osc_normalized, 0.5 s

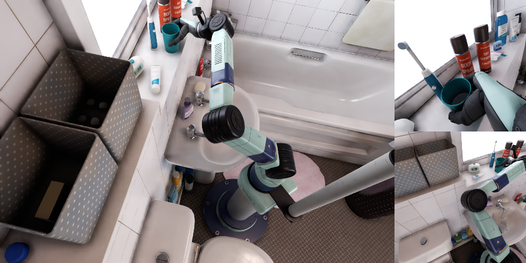R 648 136 1184, 28 76 -59, 94 -34 0, 59, tips 16 7 124, 22 80 125, 4 83 126, -12 81 122, -28 75 109. Camera -80 515 1880, 38 -30 -88, -54 -84 5

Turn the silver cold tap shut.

[0.000, 0.000, 0.000, 0.000, 0.000, 0.000, -0.68, -0.005, -0.054, 0.001, -0.005, 0.081, 0.002, 0.000, 0.066, 0.000, 0.000, 0.071, 0.000, 0.000, 0.098, -0.012]
